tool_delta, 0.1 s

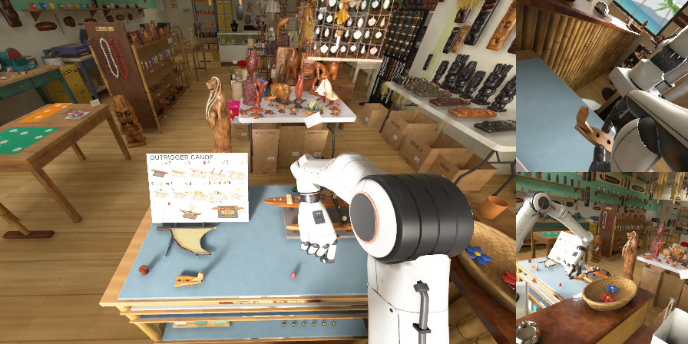R 205 666 403, -1 100 1, 22 1 -97, 11, tips 24 44 154, 24 92 156, 9 61 91, -14 59 81, -31 59 74. Base. Camera 758, 0 62 78, 100 0 0

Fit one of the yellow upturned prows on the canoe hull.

R497486474498501482489t501512495i502487495m500502499r499501499l500500499 B500500500
